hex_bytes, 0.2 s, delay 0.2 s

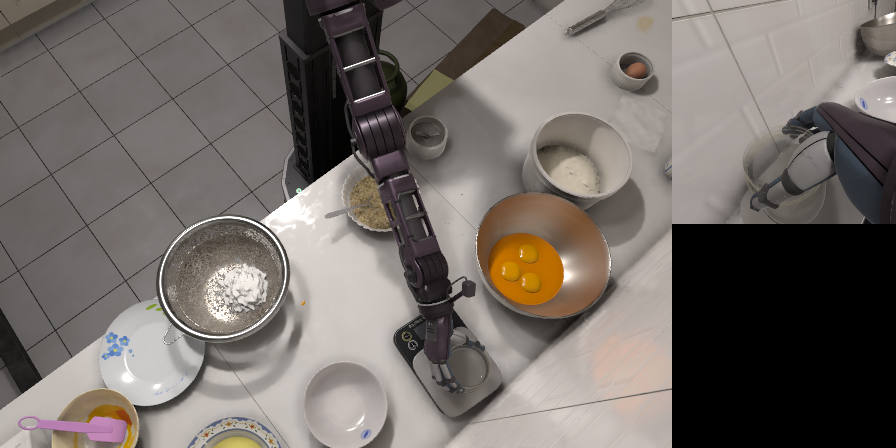R 248 1007 136, 72 53 -45, -53 1 -85, 74, tips 14 -4 105, 17 80 105, 4 85 106, -11 84 102, -23 76 91. Camera 1106, 0 92 39, 100 0 0

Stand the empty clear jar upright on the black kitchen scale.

7FA7FC8048198127F0443800800800800800800800800800800800800800800800
